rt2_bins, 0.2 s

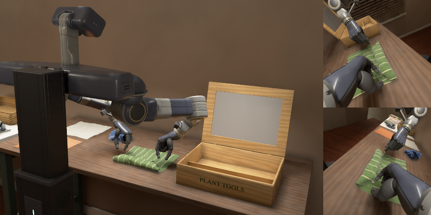R 522 -126 883, -31 1 -95, 3 100 0, 15, tips 15 26 124, 15 68 125, 6 43 74, -10 40 66, -22 39 60. L 521 120 883, -31 -1 -95, -4 100 0, 15, tips 15 -25 124, 15 -69 125, 7 -43 74, -10 -40 66, -21 -39 60. Base. Camera -863 -817 1538, 86 44 -25, 46 -89 2

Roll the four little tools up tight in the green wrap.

0 125 126 137 128 119 109 215 128 128 128 128 128 128 128 128 128 128 128 128 128 128 128 126 130 137 127 118 146 215 128 128 128 128 128 128 128 128 128 128 128 128 128 128 128 128 128 128
